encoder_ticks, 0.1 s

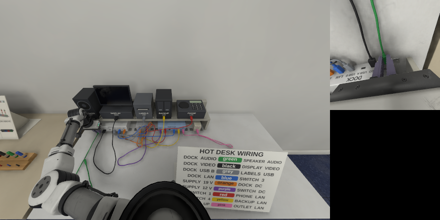R joints -80 74 82 63 -77 -78 18, 718 471 30, 21 -1 -98, 0 100 -1, 9. Torso joints 673. Base. Head 0 43. Camera 251 -1 671, 73 0 -68, 0 -100 0
1143,2891,2983,2770,1177,1159,2250,9,673,0,0,2048,2047,2537

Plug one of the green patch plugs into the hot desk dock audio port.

1155,2889,2978,2757,1179,1173,2252,0,673,0,0,2048,2047,2537
